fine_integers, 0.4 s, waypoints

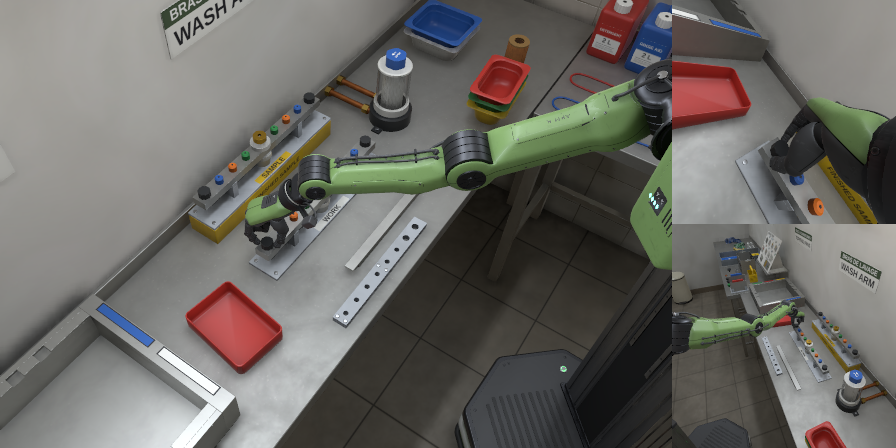R 752 -267 78, 0 0 -100, 97 -23 0, 17, tips 18 25 124, 15 68 125, 6 45 70, -11 42 61. Base. Camera 736 567 1183, -10 -61 -79, -99 14 1
75230,-26732,7850,-24642,-19480,-48,1657,1848,2489,12426,1487,6820,12543,646,4473,6969,-1073,4154,6145,0,0,0

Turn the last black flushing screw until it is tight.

75233,-26752,7857,-24679,-19458,-10,826,-69,3137,12388,3241,6153,12509,643,4469,6889,-1074,4201,6109,-16,0,-1
